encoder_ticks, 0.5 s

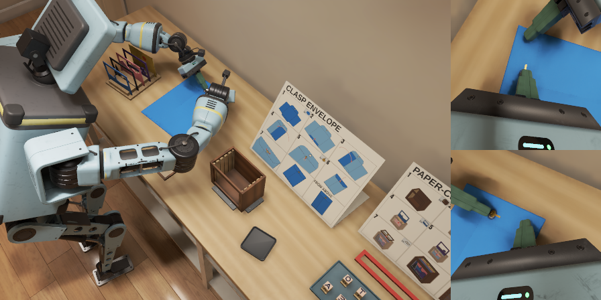R joints 107 20 -84 62 -93 45 -15, 714 -44 22, 40 52 -76, 80 -61 0, 0. L joints 111 21 -91 60 -68 50 -45, 681 47 28, 19 -61 -77, -95 -30 0, 0. Torso joints 356. Base. Camera 116 -1036 1234, 31 50 -81, 85 -53 -1
3261,2271,1097,2755,989,2565,1882,0,3314,2289,1010,2732,1276,2620,1537,0,356,0,0,2048

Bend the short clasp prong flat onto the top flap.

3255,2264,1093,2741,991,2569,1876,0,3306,2286,1011,2720,1277,2620,1525,0,356,0,0,2048
